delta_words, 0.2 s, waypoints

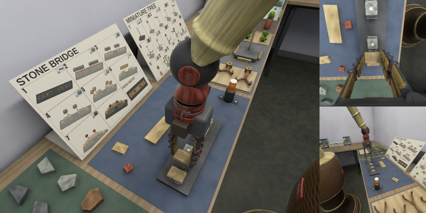R 49 452 283, -1 100 0, 86 1 -51, 45. Base. Camera 545, -3 70 72, 100 4 0

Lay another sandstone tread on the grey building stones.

R down 10 tipaway 0 close 6 B500500500
